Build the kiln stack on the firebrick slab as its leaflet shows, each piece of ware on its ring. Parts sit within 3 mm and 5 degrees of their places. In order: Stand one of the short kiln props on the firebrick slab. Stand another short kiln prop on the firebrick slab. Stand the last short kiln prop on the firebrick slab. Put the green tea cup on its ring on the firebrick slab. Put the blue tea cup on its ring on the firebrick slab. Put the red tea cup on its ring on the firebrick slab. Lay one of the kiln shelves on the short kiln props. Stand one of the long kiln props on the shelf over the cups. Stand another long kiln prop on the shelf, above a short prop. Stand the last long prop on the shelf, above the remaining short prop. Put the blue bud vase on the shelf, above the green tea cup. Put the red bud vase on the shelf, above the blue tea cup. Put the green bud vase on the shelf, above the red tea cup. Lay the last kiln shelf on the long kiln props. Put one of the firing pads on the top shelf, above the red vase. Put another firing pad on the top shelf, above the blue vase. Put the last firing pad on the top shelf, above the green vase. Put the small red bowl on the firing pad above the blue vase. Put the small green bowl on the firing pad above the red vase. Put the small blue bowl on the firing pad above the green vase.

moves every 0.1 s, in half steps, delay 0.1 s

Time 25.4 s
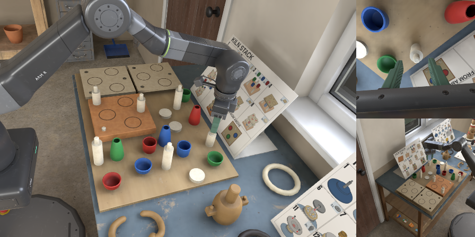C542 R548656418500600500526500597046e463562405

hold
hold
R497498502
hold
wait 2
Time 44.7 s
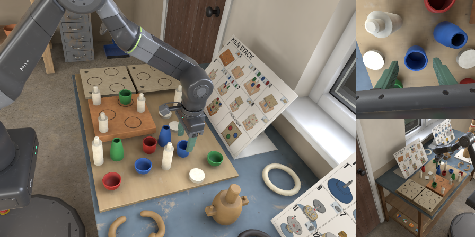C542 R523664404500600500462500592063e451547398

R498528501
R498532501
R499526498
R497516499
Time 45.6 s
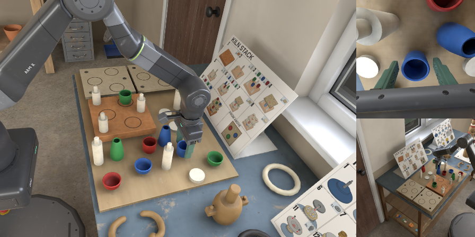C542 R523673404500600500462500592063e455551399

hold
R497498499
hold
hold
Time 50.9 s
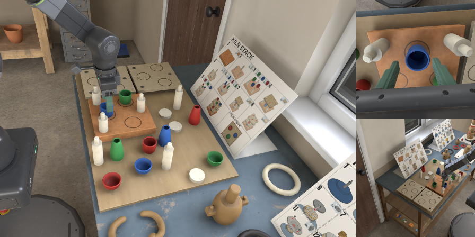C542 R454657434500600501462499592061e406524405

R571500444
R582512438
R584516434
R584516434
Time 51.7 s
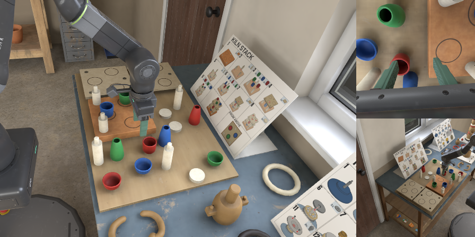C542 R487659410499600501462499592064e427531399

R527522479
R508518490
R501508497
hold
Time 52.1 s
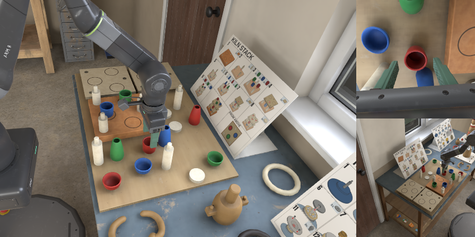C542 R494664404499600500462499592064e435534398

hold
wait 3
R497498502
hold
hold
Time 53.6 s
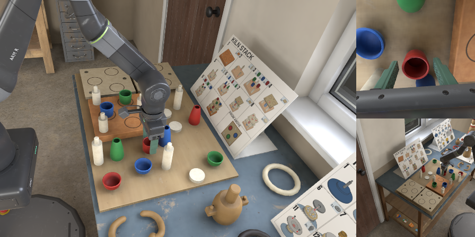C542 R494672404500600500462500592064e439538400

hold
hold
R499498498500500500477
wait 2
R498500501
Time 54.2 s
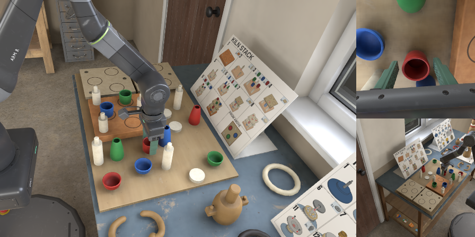C542 R494672404500600500462500592062e440538400

hold
hold
R497494499
R497484499500500500493
R494466506500500500504
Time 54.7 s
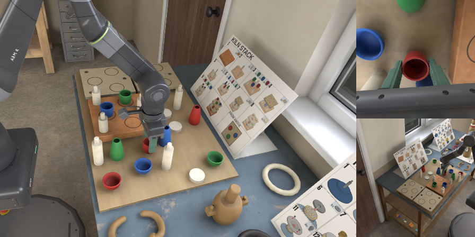C542 R494672404500600500462500592046e440538400

R489450516
R475446533
R460456554
R450472569
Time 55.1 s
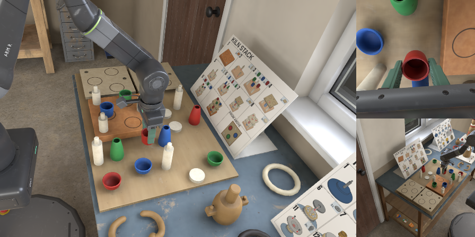C542 R491663408500600500462500592046e432533399

R447488575
R450498569
R459506557
R473510537
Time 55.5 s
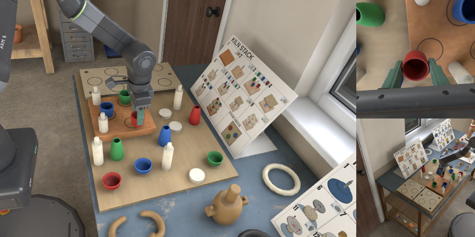C542 R481660424500600499462500592046e424531405

R487514517
R493512504
R497506499
hold
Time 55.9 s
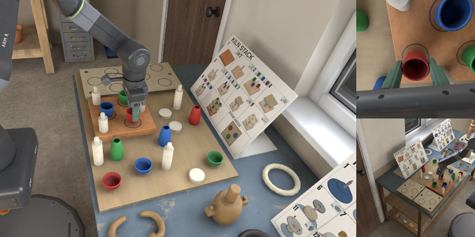C542 R477662429500600500462500592046e423531408

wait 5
R499498498
hold
hold
R498504497
R498510497
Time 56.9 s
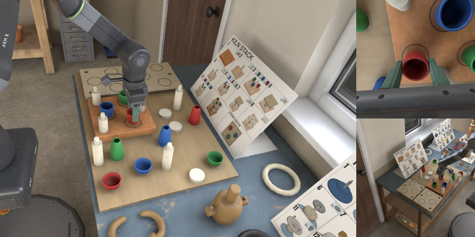C542 R477663429500600500462500592046e423531409

R498508497
R499504498500500500514
hold
R497500499
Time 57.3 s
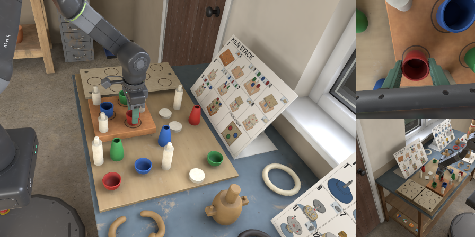C542 R477665429499600500462500592046e424532409

hold
R499496498
R499488498
R499474498502500499500
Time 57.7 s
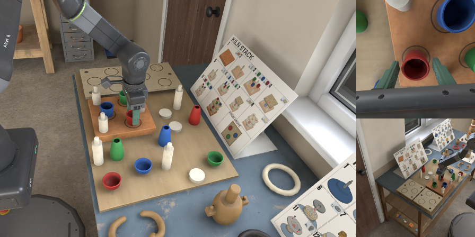C542 R477664429500600500462500592060e424532409

R500450500502502496500
R498430501506502494500
R492422507516506488500
R485426514523512484500
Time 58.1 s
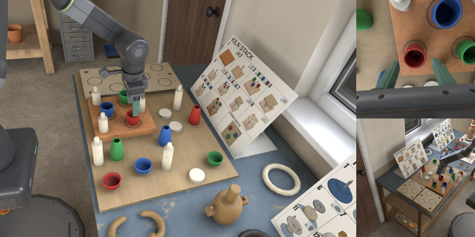C542 R477653429503600504463498593060e418528404

R471444522528516484500
R461462528530516487500
R457476530529518490500
R459486529528520493500
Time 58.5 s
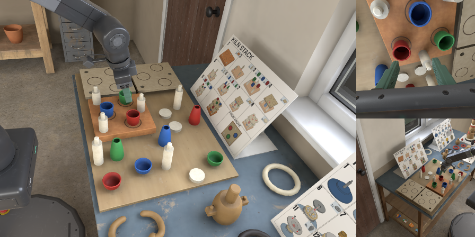C542 R470642434516596523473482595060e402521394

R460494526527520495500
R461496525528522497500
R461498528528522497500
R458498527528522497500
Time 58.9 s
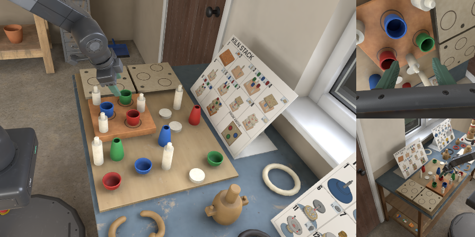C542 R462640440525589539488463592060e394518389

R456500528528522500500
R454500529528524500500
R453500530528524500500
R450498529528522500519
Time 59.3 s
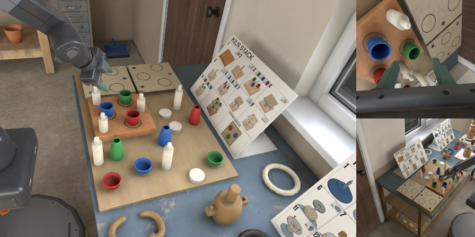C542 R452641447534579551503444583060e389518387

R447498531529522502500
R442498536527522503500
R439500538526522501500
R435500539526522501500
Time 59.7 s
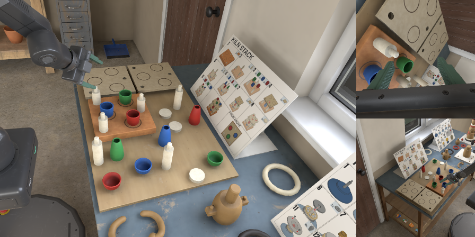C542 R441641454544567560517429568079e386517388

R430500539528522500500
R428500540528522500500
R429500542528524497500
R430500539526524494500
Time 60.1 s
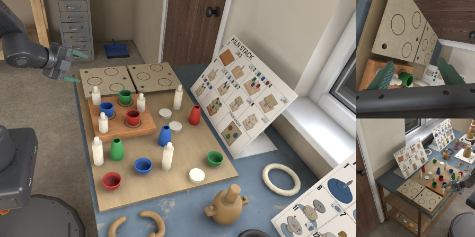C542 R426641463555554563527417548079e383519397

R434500537525524492500
R439502534523524491500
R447506531522524490500
R454512529522526490500
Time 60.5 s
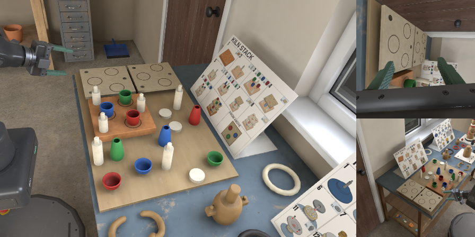C542 R411642471570539560528408527079e372525416

R463524529519528489500
R473538525515528486500
R495554519509528488500
R516564511505528488500
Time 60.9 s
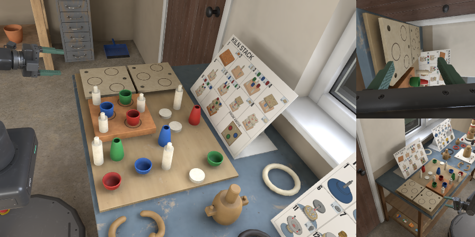C542 R404648477585524547523403509079e358538436

R526564508499522491500
R525556506497512495500
R520538502
R513524502
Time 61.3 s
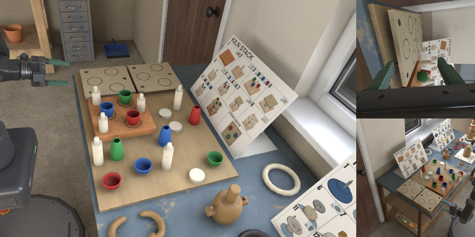C542 R408661479592519535518402507079e355554454

R505510501499500503500
hold
R502500499500500500500
R502500499
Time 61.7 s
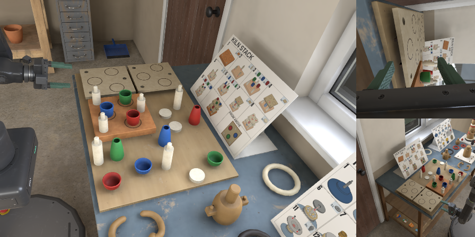C542 R409663479592520535519402507079e356557456

hold
R513502502
R526506505
R537508511
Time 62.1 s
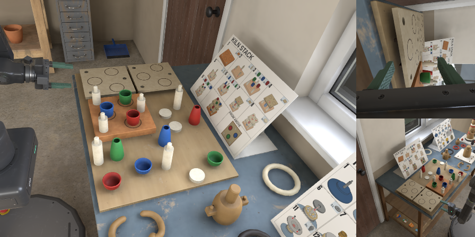C542 R411664480592519535518402507079e357557457

R540506513
R540504513
R538502513
R531502510
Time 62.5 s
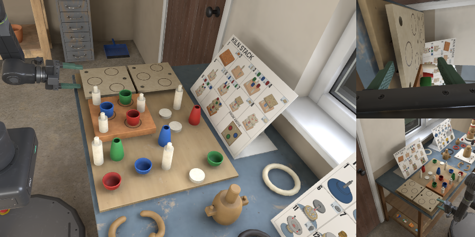C542 R420665483592519535518402507079e363559460

R525502506
R519500505
R515500505
R508500502
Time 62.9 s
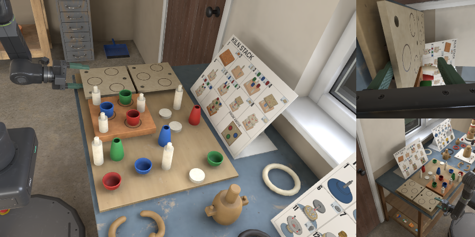C542 R425666484592520535518402507080e368559461

hold
R502498499500500500460
R502498499500500500460
R502498499500500500460
hold
R502498499500500500460
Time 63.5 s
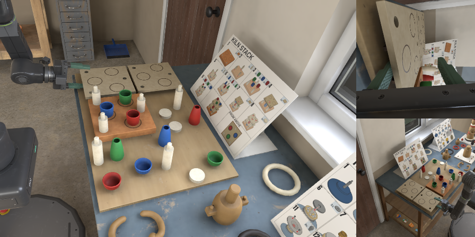C542 R425666485592520535519402507077e369559461

R502498499500500500460
R501498497500500500460
hold
hold
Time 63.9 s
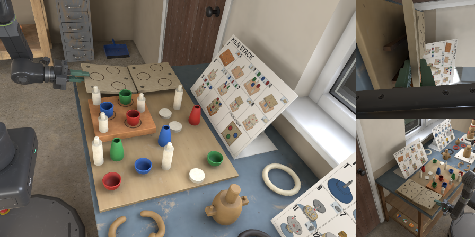C542 R425666485592520535519402507011e369559461

hold
hold
R495500496501500497500
R486504492501500495500
R470508488504500491500
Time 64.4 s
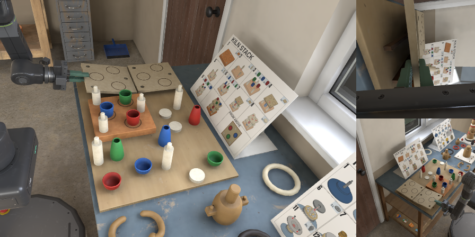C542 R425666484592519535517402507012e369560461

R455512483506500487500
R446518479505500485500
R442522476507500484500
R447520478506498487500
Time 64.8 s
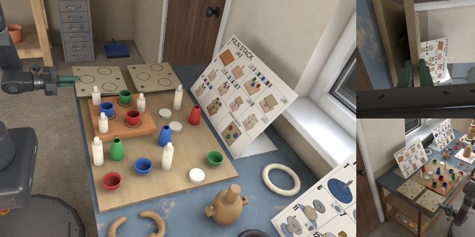C542 R415670481593507535507400503012e358569466

R456514480503498489500
R469508486503500494500
R482504492502500496516
R492500495
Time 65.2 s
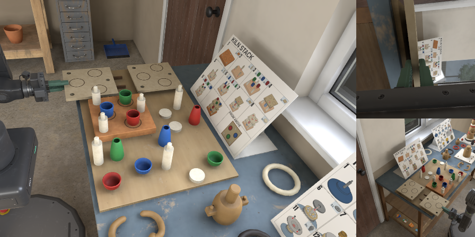C542 R406673478593500536500400500012e347579468

hold
hold
R501500502
R504500511500504500500
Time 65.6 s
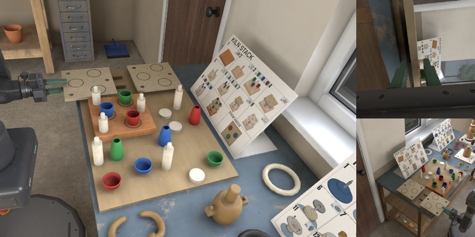C542 R405673477593500536500400500028e346579468

R509500523500510500500
R512500540500516500500
R515500549500520500500
R512498540500516500500
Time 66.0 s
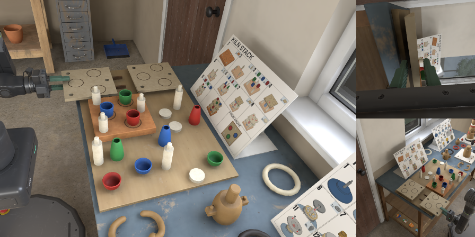C542 R407673484596499527499400500028e350579469

R508498525500510500500
hold
hold
R502500499
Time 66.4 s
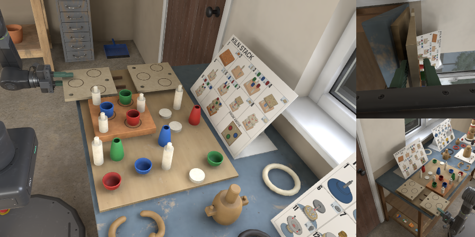C542 R408673489598499521499400500028e354579470

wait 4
R503500498
hold
hold
hold
R502498499500500500472
hold
hold
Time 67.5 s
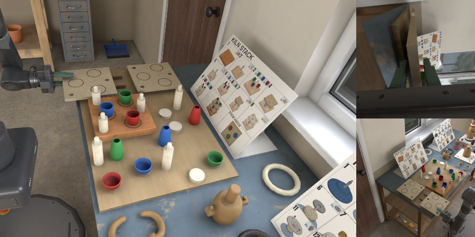C542 R409673489598499521499400500028e354579470

hold
R499500498
hold
hold
hold
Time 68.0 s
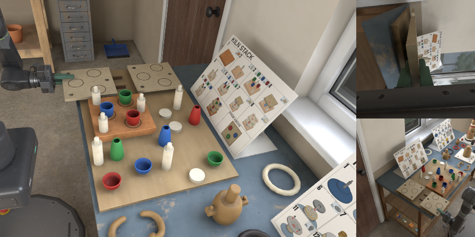C542 R409673489598500521500400500012e354579470

R499496498
R501490497
R502476499
R504462500
R510444501
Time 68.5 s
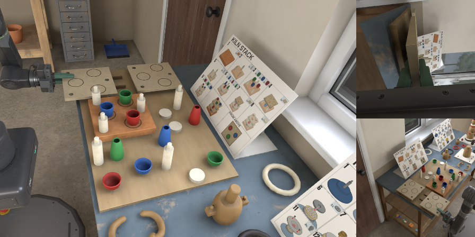C542 R409672489598502521502400500012e354576469

R516430504
R522424506
R527424503
R531432493
